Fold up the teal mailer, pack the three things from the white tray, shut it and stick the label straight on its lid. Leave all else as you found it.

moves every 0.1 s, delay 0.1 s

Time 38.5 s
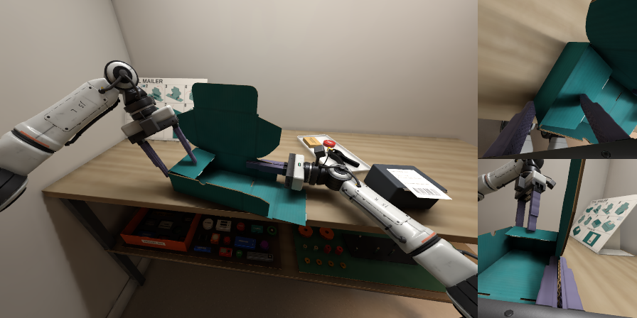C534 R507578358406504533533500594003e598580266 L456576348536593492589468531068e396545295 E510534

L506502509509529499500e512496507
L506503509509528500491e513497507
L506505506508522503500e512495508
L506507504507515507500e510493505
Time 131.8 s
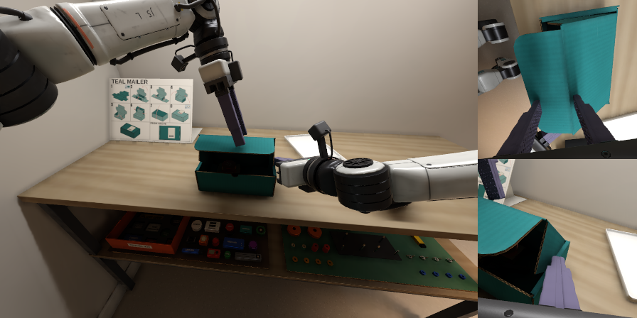C534 R529570350477544587597500525000e610513269 L502548341531595491510506599056e431504293 E504534

L499508502521500498500
L499508504521500498500
L500510507518500497500
L501512511514501497500
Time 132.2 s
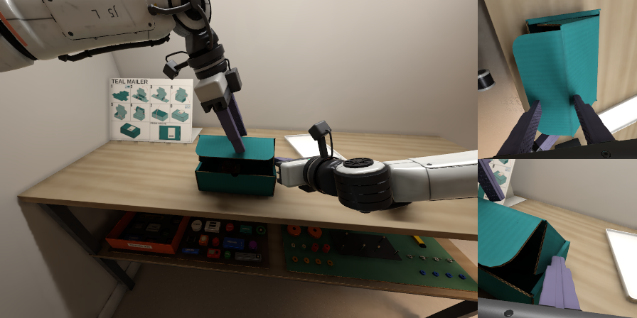C534 R529570350477544587597500525000e610513269 L502550342533593518509478597056e419501288 E504534

L502514514504501499500
L502514515495500501500
L501515513493500502500
L501516509495500501500
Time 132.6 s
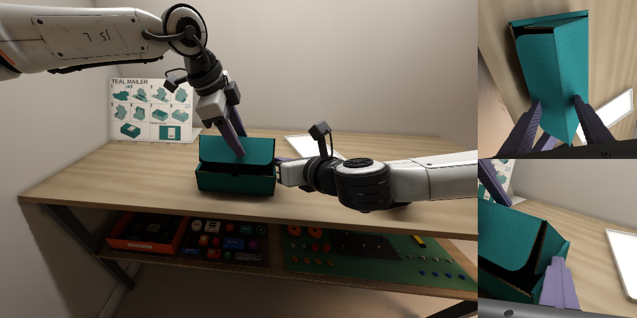C534 R529570350477544587597500525000e610513269 L503556347535591524509471595056e418504290 E504534

R499513500 L500517504500500500500
L499518499506500499500
L499518495509500499500
L499516494509500499500
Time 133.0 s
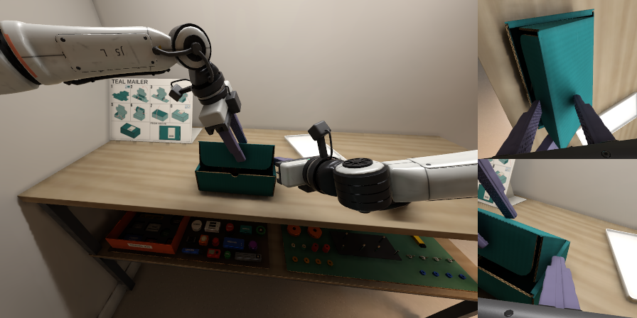C534 R529570350477544587597500525000e610513269 L503561347536590526509469594057e415505290 E504534

L499511496505500499500
hold
hold
hold
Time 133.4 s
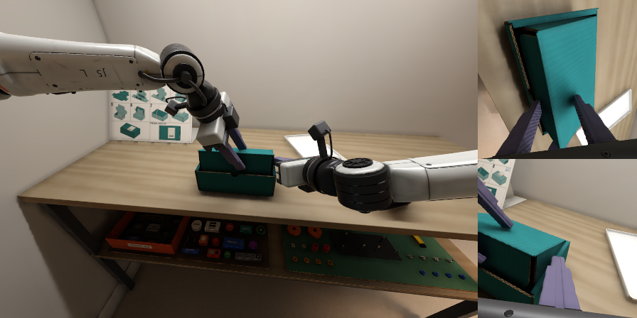C534 R529570350477544587597500525000e610513269 L502565345537586535509459591057e410505287 E504534

L499503495493500503509e508497502
L499504489487499504500e513497504
L499505486487499503500
L499506485488500502500
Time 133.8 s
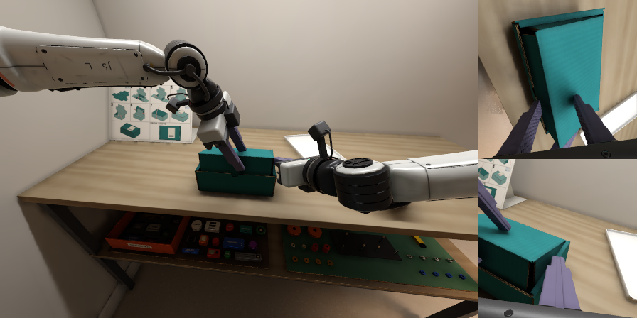C534 R529570350477544587597500525000e610513269 L502565343534590528509467594057e413504288 E504534

L499508486489500502500
L499510488489500501500
L499512491489500501500
L500514494490501501500
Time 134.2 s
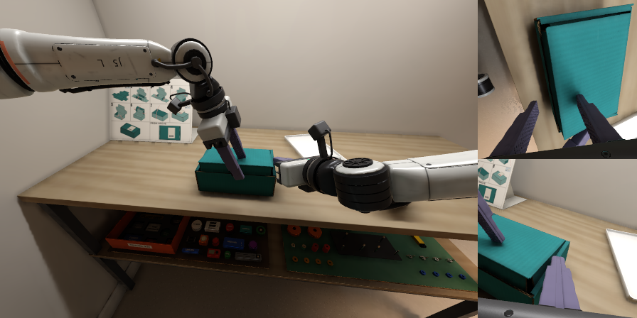C534 R529570350477544587597500525000e610513269 L501567337533594514509483598067e415506290 E504534

L500515497492501501500
L500514499495500501500
L500509500
hold
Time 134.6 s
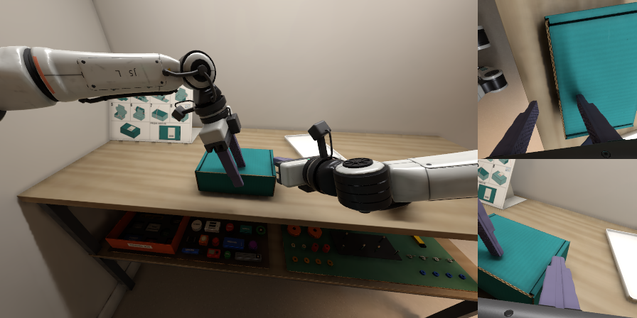C534 R529570350477544587597500525000e610513269 L501573335531595503510494599067e417509292 E504534

L500505500498500500500
hold
hold
R500504500 L498490501
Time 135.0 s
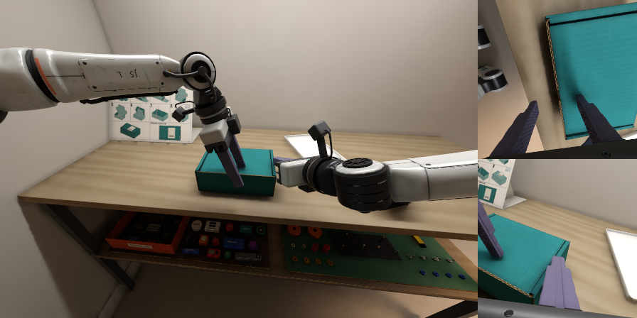C534 R529570350477544587597500525000e610513269 L501573335532595503510494599067e417510293 E504534

R501495499 L497478501
R504484494e502484488 L498480502
R509477489498501501500e507483481 L499492501
R519485485494503508500e522496472 L497497504501500500500
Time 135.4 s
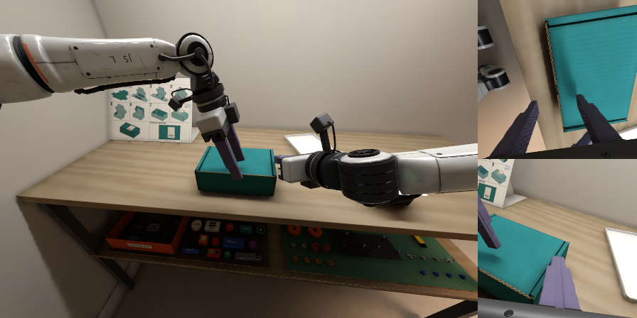C534 R530565348478547586597500525000e612507263 L500566335531595502510495599066e418507291 E504534

R529496482489504517510e534511462 L493496509502500500484
R538502477486506523508 L490494513502500501500
R544503473485507526513e544541442 L488493516503500501465
R547503471485508527500e539551436 L488495517503500501500
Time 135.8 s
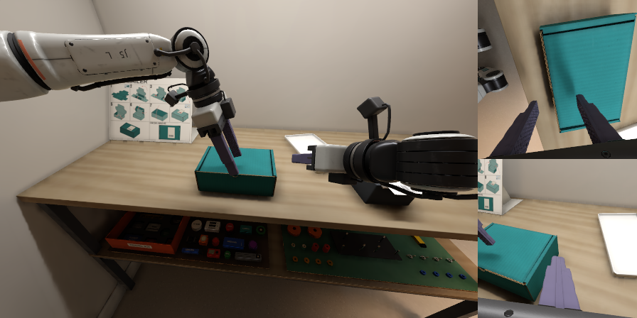C534 R542563340472553580595525517000e625513249 L498564338531595503510493599066e417507291 E504534

R548503472485508527520 L487496517504500501460
R548504474486507526500 L487497517504500501475
R549505475487507526506 L487497518504500502480
R550506475488507525500 L488498518504500502500
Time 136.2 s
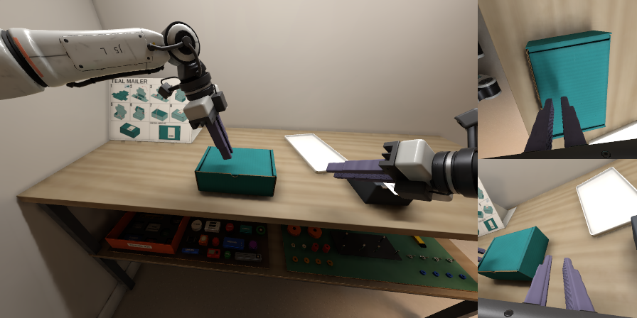C534 R563564328458555572577563497020e638536221 L492562346530595509510488599014e416508291 E504534

R551506477489507525500e492545455 L487499517505500502500
R552507479489507525500e489539465 L486500517505500502500
R552508481490506525500e488533474 L487500517505500502500e498498498
R553509484491506525500e489525482 L488500518505499502500e498497498
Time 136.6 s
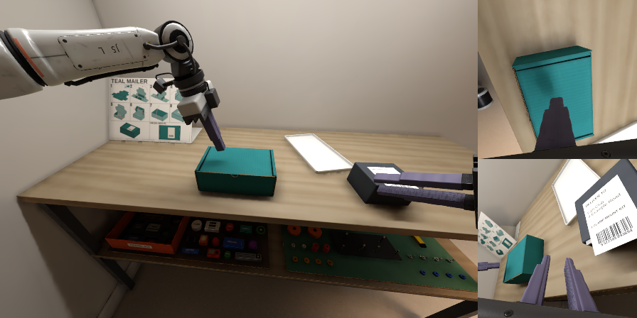C534 R585566318445547569546586478026e635557201 L486561354527595515511482598000e415508291 E504534

R553509487491505526500e492518490 L488500518506499502500
R548509492493504524500e496511498 L488501515505500502500
R539508497495504520500e499505502 L490500512504500501500
R522504499497502511500e500501502 L495500507
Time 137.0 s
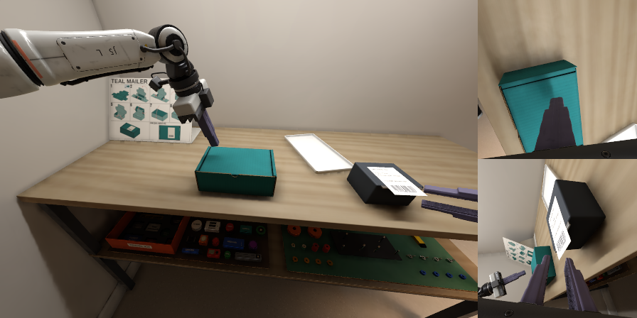C534 R607569312435531569508593465026e631566196 L481562361524594522511474596000e414508290 E504534

R507502500
hold
hold
R492503509 L500500500
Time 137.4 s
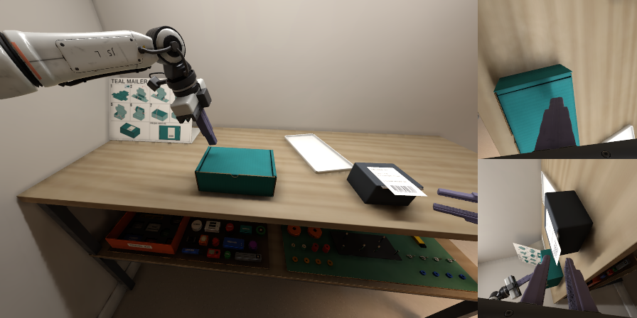C534 R613571312433526569498593463026e631566196 L479562363524594524511473596000e414508290 E504534

R484506517
R482507518
R485506515e505488506
R492504508e504489503
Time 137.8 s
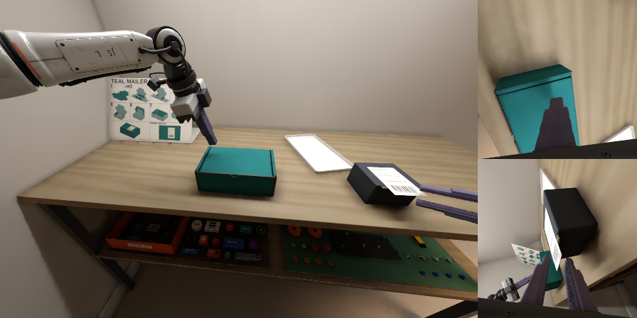C534 R608573318433526569498593463026e633564199 L479562363524594524511473596000e414508290 E504534

hold
R500500500
R500500500500501500474
hold
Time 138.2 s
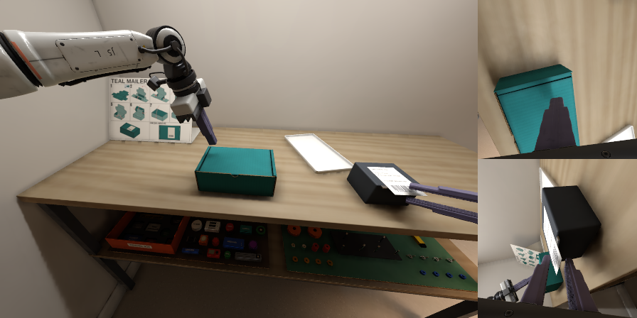C534 R605574320433526569498593463026e634561200 L479562363524594524511473596000e414508290 E504534

hold
hold
hold
hold
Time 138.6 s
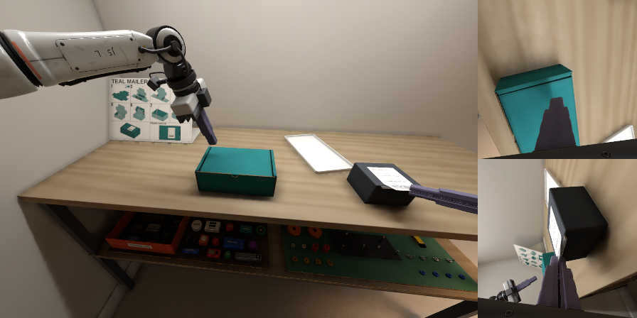C534 R606571320434525571498594465000e634561200 L479562363524594524511472595000e415508291 E504534

R500510499
R500505499
R500498499
R500488499e504486503
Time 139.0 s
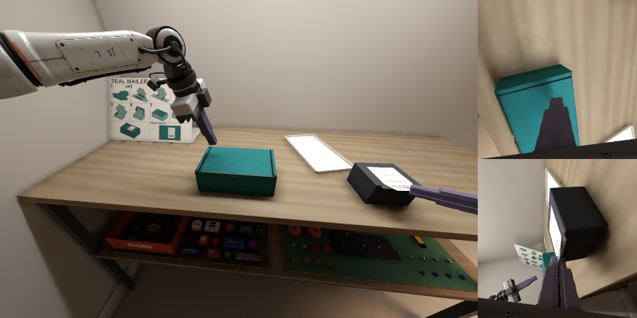C534 R606571320434525571498594465000e634561200 L479562363524594524511473596000e414508290 E504534

R500477499e504486503
R500472499e503491505
R500472500e502494505
R499472500e502494505
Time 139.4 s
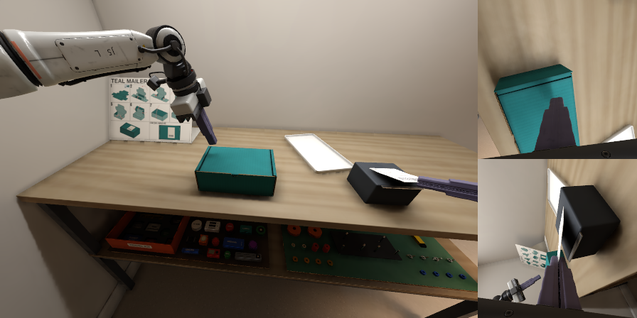C534 R606561320434527570498593463000e635556201 L479562363524594524511473596000e414508290 E504534

R499474500e502495505
R500484500
hold
R500500500
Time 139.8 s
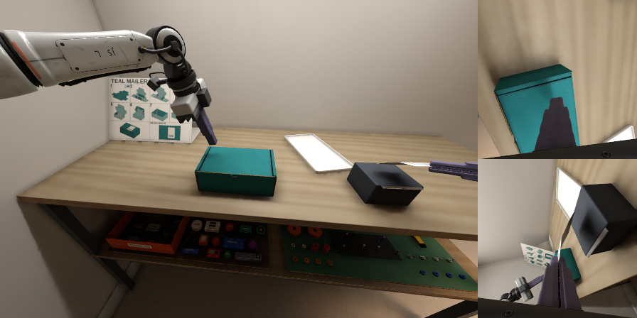C534 R606552320434527570498593463000e635555202 L479562363524594524511473596000e414508290 E504534

hold
hold
hold
R487495506498504503500
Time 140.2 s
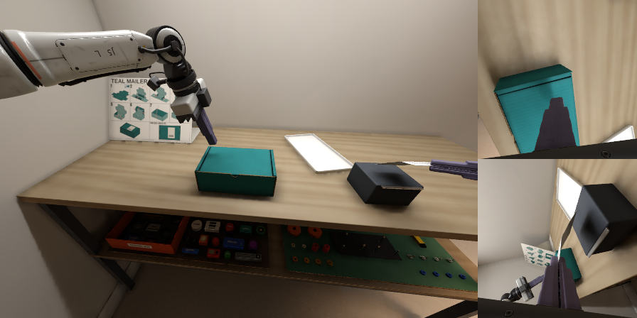C534 R605552320434527570498593463000e635555202 L479562363524594524511473596000e414508290 E504534

R474490513497509505500
R462487516496511505500
R455486515496511506500
R453487513497510505500e503489509
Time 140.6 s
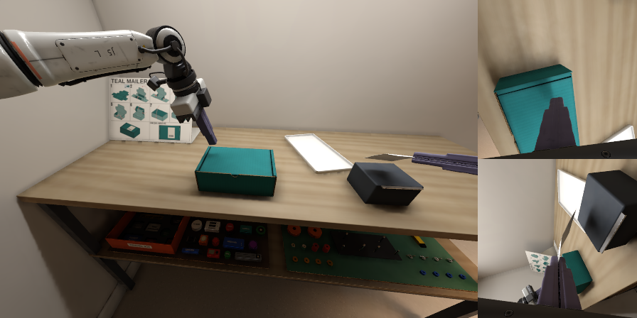C534 R595549324440526576488591460000e636553202 L479562363524594524511473596000e414508290 E504534

R454489511498508504500
R456492509499506503500
R458495508499504502500
R460495507499503502500
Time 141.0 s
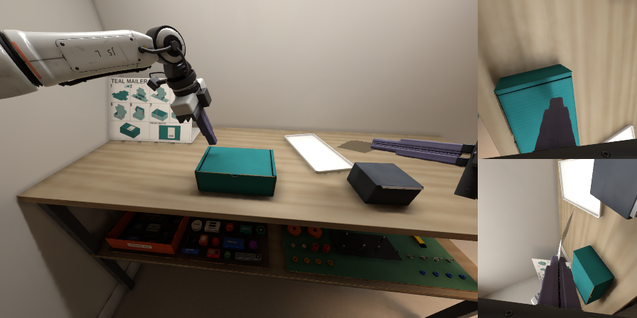C534 R575544329448525582478588459000e637547207 L479562363524594524511473596000e414508290 E504534

R459496507
R456498508500502500500
R455500508501501500500
R462500506501500500500e494478534
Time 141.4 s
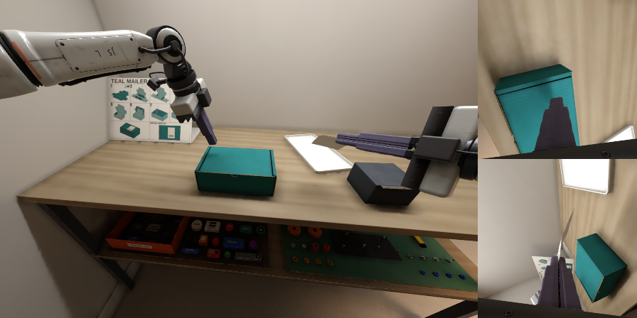C534 R556542333451526583476588459000e638538221 L479562363524594524511473596000e414508290 E504534

R471501505501499499500e494485528
R476500504e495498526
R475502504501499499500e494510530
R469502505502498499500e491519537
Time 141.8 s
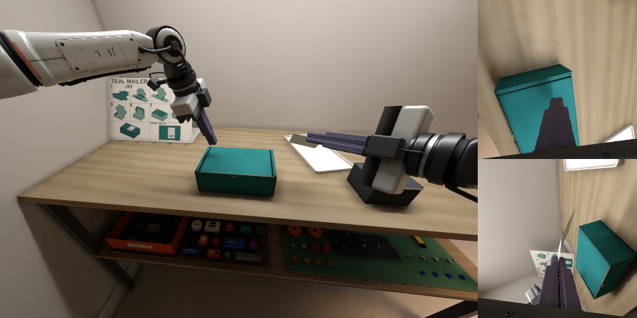C534 R541543335450525583477589460000e635532235 L479562363524594524511473596000e414508290 E504534

R463504507502497499500e484523545
R457506509503496498500e479523549
R452507510504495497500e472524550 Le500500500
R450510511504494496500e466530548
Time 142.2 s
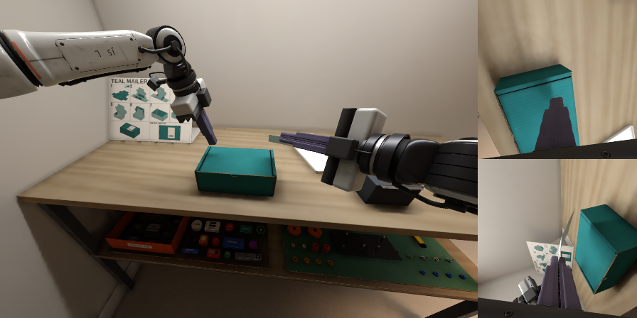C534 R522545338446523581483591462000e625544259 L479562363524594524511473596000e414508290 E504534

R451513513505492495500e465535540
R457516515505491495500e469534529
R465517515505491495500e471532520
R478512510504494497500e482523510
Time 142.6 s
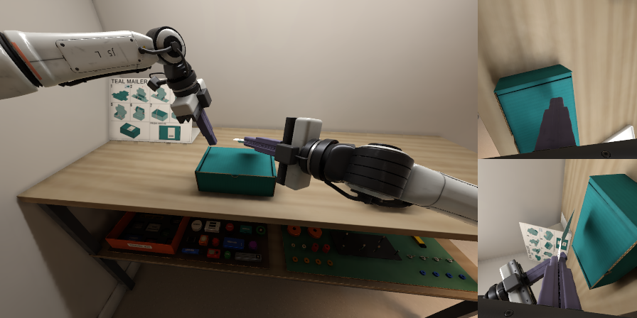C534 R502551344439523576494594467000e611558273 L479562363524594524511473596000e414508290 E504534

R491505504e493509503
Re500501500
hold
hold
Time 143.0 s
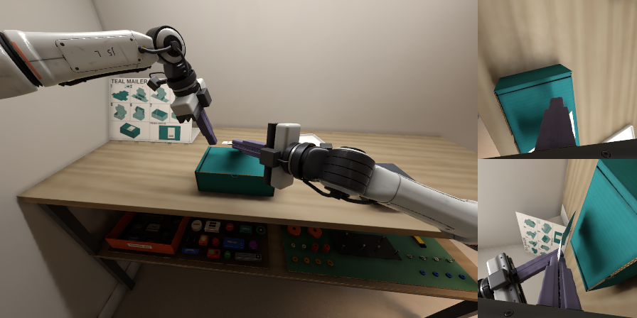C534 R498553346436522574496595469000e609561274 L479562363524594524511473596000e414508290 E504534

R500504500e498507499
R499510500e495517498
R499513500500501500500e494521497
R500513500e495518496
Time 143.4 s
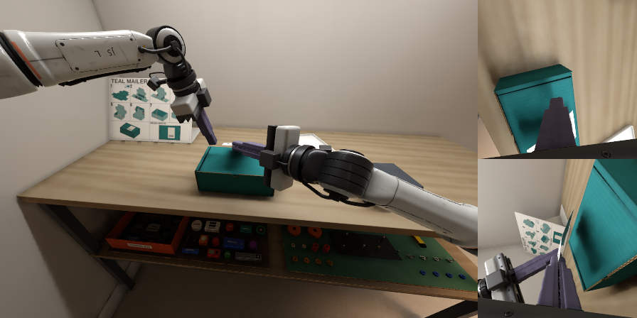C534 R498555346436522574496595469000e608564274 L479562363524594524511473596000e414508290 E504534

R500512498e497515495 L510500502
R500512498e498515494 L525501505
R500512497e497515494 L535502507
R499511496e497515494 L537504508
